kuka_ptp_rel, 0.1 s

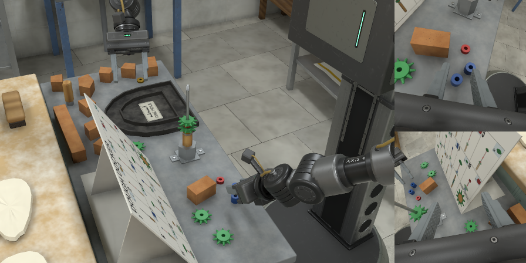R joints 94 53 -96 96 -39 19 -104, 623 -226 247, 32 70 -64, 91 -41 0, 66. L joints 86 38 -124 101 -10 14 -116, 499 101 60, 2 -77 -64, -100 -2 0, 34. Torso joints 744. Base. Camera 1104 833 985, -43 -65 -62, -84 54 2

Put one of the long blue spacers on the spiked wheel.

L: PTP_REL {A1 -0.98, A2 -1.21, A3 -0.46, A4 -2.61, A5 0.14, A6 2.59, A7 -1.99}
